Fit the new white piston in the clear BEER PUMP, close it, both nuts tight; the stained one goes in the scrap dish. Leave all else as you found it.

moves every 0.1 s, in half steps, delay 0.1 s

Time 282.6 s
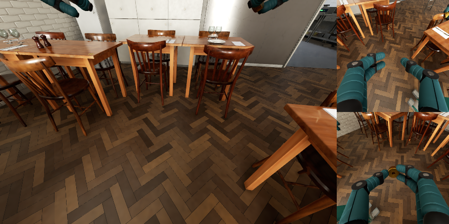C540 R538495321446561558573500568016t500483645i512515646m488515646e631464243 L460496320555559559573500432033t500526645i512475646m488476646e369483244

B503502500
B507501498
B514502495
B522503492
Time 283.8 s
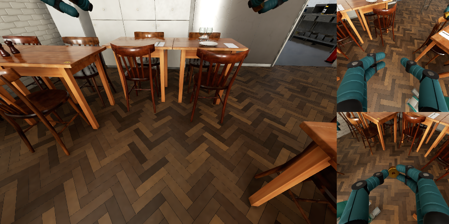C540 R538495321446561558573500568016t500483645i512515646m488515646e631464242 L460495320555560559573500432033t500526645i512475646m488476646e369483240

B568510477
B569510476
B570510475
B571510475
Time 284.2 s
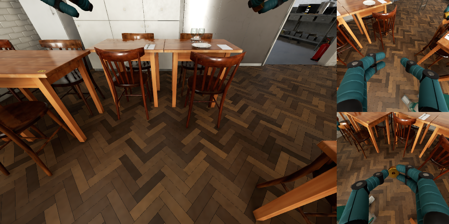C540 R538495321446561558573500568016t500483645i512515646m488515646e631464241 L460495320555560559573500432033t500526645i512475646m488476646e369483240

B569510476
B567510477
B565509477
B562509478
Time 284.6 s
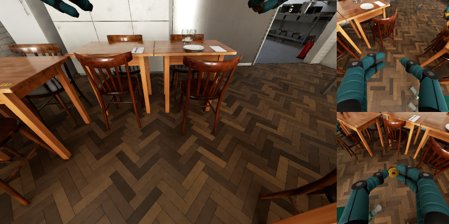C540 R538495321446561558573500568016t500483645i512515646m488515646e631464241 L460496320555560559573500432033t500526645i512475646m488476646e369483240

B558509480
B552508482
B547507484
B541506485
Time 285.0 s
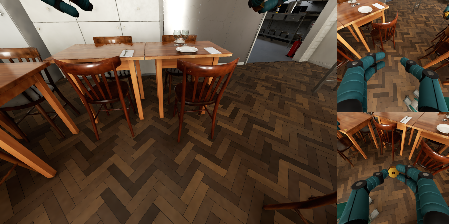C541 R538495321446561558573500568016t500483645i512515646m488515646e631464242 L460496320555560559573500432033t500526645i512475646m488476646e369483241

B535505488
B528504490
B520503493
B512502495
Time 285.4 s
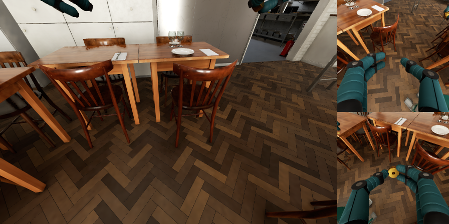C541 R538495321446561558573500568016t500483645i512515646m488515646e631464243 L460496320555560559573500432033t500526645i512475646m488476646e368483243

B506502498
B504502496
B508503488
B516506478
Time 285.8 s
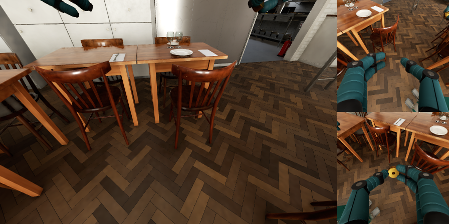C540 R538495321446561558573500568016t500483645i512515646m488515646e631464245 L460495320555559559573500432033t500526645i512475646m488476646e368483244

B524508469
B530511460
B536513452
B542514445
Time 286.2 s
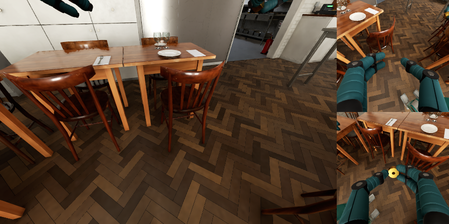C540 R538495321446561558573500568016t500483645i512515646m488515646e631464245 L460495320555560559573500432033t500526645i512475646m488476646e368483240

B546515438
B550516432
B554517427
B557518424
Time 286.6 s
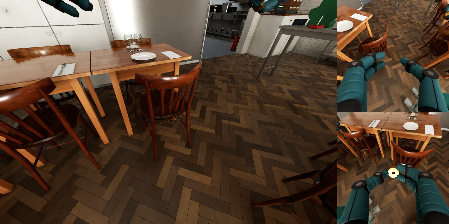C540 R538495321446561558573500568016t500483645i512515646m488515646e631464245 L460495320555559559573500432033t500526645i512475646m488476646e368483238

B559518422
B560519419
B560519419
B560518420
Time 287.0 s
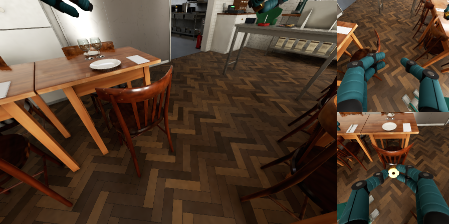C540 R538495321446561558573500568016t500483645i512515646m488515646e631464245 L460496320555560559573500432033t500526645i512475646m488476646e369483237

B559518422
B556517425
B553517428
B549516433
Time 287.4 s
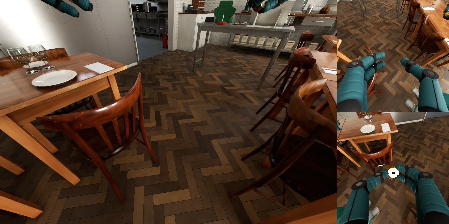C541 R538495321446561558573500568016t500483645i512515646m488515646e631464244 L460496320555560559573500432033t500526645i512475646m488476646e369483238

B545515439
B540513446
B534512454
B528510462
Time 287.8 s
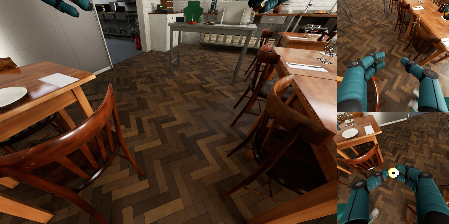C541 R538495321446561558573500568016t500483645i512515646m488515646e631464244 L460496320555560559573500432033t500526645i512475646m488476646e369483240

B521508471
B514505480
B507503489
hold
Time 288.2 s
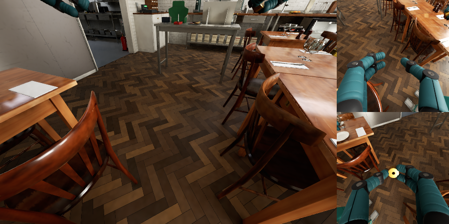C541 R538495321446561558573500568016t500483645i512515646m488515646e631464244 L460496320555560559573500432033t500526645i512475646m488476646e369483243

hold
hold
hold
hold
